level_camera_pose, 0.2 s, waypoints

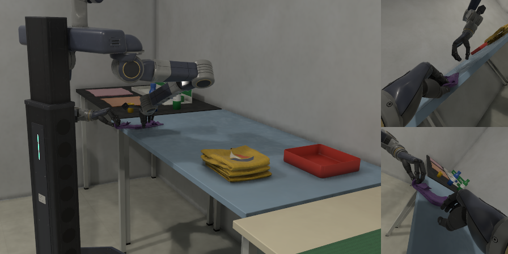R -216 516 2042, -6 91 42, -13 -42 90, 20, tips 15 29 124, 21 64 125, 4 65 125, -13 65 122, -28 67 109. L -365 554 2159, 78 61 -13, -61 79 10, 0, tips 15 -40 125, 22 -52 126, 4 -50 126, -13 -47 121, -27 -49 109. Base. Camera 564, 1 25 97, 100 -2 0
R446629761494591542487458590020t500500500i500500500m500500500r500500500l500500500 L409639790578561487439579510000t500500500i500500500m500500500r500500500l500500500 B500500500

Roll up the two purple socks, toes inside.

Rr500500499 Lt504467485i497518493m501509495
